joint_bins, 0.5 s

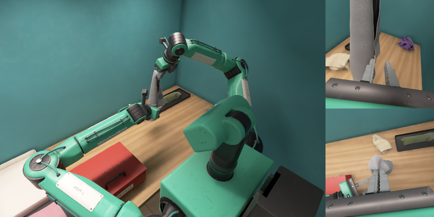R joints 125 46 -82 105 98 -101 61, 550 -216 395, 47 0 -88, -1 -100 0, 3. L joints 97 22 -86 113 66 -34 36, 516 -170 238, 27 -87 -42, -95 -30 0, 23. Torso joints 543. Base. Camera -63 374 841, 56 -56 -61, -69 -72 3

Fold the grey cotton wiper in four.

128 128 128 128 128 128 128 7 128 128 128 128 128 128 129 53 128 128 128 128
